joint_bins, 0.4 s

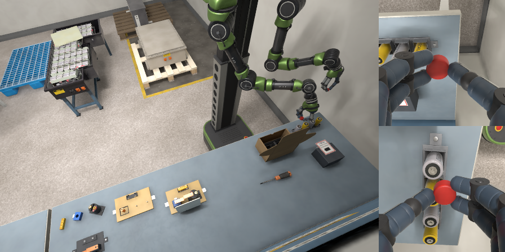R joints -48 25 77 -26 -71 -136, 511 188 158, 0 2 -100, -99 -11 0, 15, tips 0 -15 145, 12 17 146, -12 16 147. L joints 29 -4 128 -22 -87 -131, 423 434 238, 23 -5 -97, 19 98 -1, 15, tips 0 14 145, 12 -17 147, -12 -18 147. Torso joints 783. Base. Camera 957 -722 1196, -56 17 -82, 38 92 -7

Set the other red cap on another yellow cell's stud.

122 155 76 131 158 120 0 128 128 128 128 128 128 128 128 128 160 156 99 124 128 140 0 128 128 128 128 128 128 128 128 128 128 128 128 128
